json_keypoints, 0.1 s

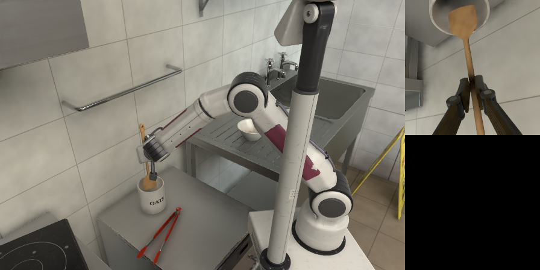R 405 559 255, 76 21 -62, -28 96 -1, 11. Camera -618 451 958, 85 -10 -52, -12 -99 -1
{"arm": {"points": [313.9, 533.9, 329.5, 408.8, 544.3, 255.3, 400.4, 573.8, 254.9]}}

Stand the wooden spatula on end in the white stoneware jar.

{"arm": {"points": [321.3, 536.4, 283.7, 415.3, 552.8, 210.3, 409.6, 571.9, 210.0]}}
